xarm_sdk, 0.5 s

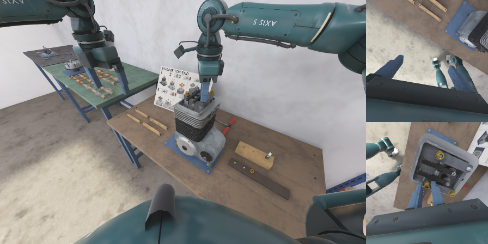R 473 -129 359, 0 -1 -100, 99 -17 0, 21. L 525 183 386, 0 0 -100, -46 -89 0, 110. Base. Head -7 43. Camera 111 -10 582, 73 -9 -68, -13 -99 0
right.set_servo_cartesian([472.6, -128.7, 359.4, -179.9, 0.5, 80.3])
right.set_gripper_position(163)
left.set_servo_cartesian([524.7, 182.9, 386.3, -179.9, -0.2, -27.3])
left.set_gripper_position(850)
base.move(0.0, 0.0, 0.0)
head.move(-7.3, 42.9)

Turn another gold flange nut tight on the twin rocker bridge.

right.set_servo_cartesian([472.4, -129.5, 359.1, -179.5, -0.1, 148.2])
left.set_servo_cartesian([524.8, 182.9, 386.0, -180.0, -0.2, -27.3])
base.move(0.1, 0.1, 0.0)
head.move(-7.1, 42.9)
